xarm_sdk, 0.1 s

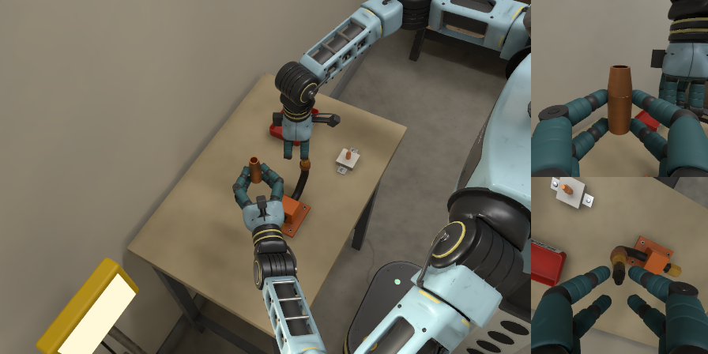R 473 2 988, 0 0 -100, -41 91 0, 18, tips 19 -17 131, 19 17 131, -19 17 131, -19 -17 131. L 499 141 1047, 64 -77 0, -77 -64 0, 19, tips 18 18 130, 19 -17 130, -19 -18 130, -19 17 130. Base. Camera 162 584 1904, 31 -44 -84, -86 -50 -6
right.set_servo_cartesian([473.0, 1.7, 987.8, 179.9, -0.1, -155.9])
right.set_gripper_position(140)
right.move_thumb(19.0, -17.3, 130.9)
right.move_index(18.6, 17.3, 131.1)
right.move_middle(-18.6, 16.9, 130.7)
right.move_ring(-18.6, -17.4, 130.7)
left.set_servo_cartesian([499.3, 140.7, 1046.7, 92.0, -89.7, 37.5])
left.set_gripper_position(145)
left.move_thumb(18.5, 17.8, 130.0)
left.move_index(18.6, -17.5, 130.2)
left.move_middle(-18.6, -17.7, 130.3)
left.move_ring(-18.6, 17.5, 130.2)
base.move(0.0, 0.0, 0.0)

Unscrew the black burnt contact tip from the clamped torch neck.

right.set_servo_cartesian([473.5, 0.3, 988.1, 179.9, -0.2, -159.9])
right.set_gripper_position(141)
right.move_index(18.6, 17.0, 131.1)
right.move_middle(-18.6, 16.5, 130.2)
right.move_ring(-18.6, -17.5, 130.6)
left.set_servo_cartesian([499.2, 140.9, 1047.6, 79.9, -89.8, 49.6])
left.set_gripper_position(32)
left.move_thumb(18.5, -6.6, 118.8)
left.move_index(18.6, 23.0, 100.5)
left.move_middle(-18.6, 23.0, 100.5)
left.move_ring(-18.6, -21.9, 104.1)
base.move(-0.1, -0.1, 0.0)
